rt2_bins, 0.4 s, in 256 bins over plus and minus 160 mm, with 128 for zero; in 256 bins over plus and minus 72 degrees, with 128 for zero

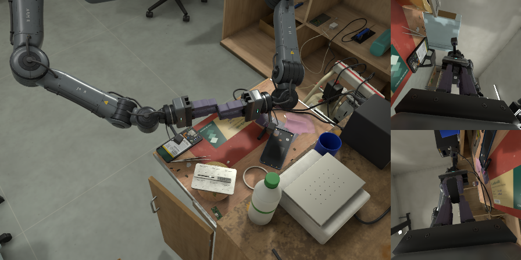R 483 191 897, 0 100 0, 0 0 -100, 20. L 515 213 897, 0 -100 0, 0 0 100, 21. Camera 1137 -33 1696, -58 15 -80, 26 97 -1

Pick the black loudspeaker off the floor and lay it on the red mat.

0 128 128 128 128 128 128 159 128 128 128 128 128 128 208
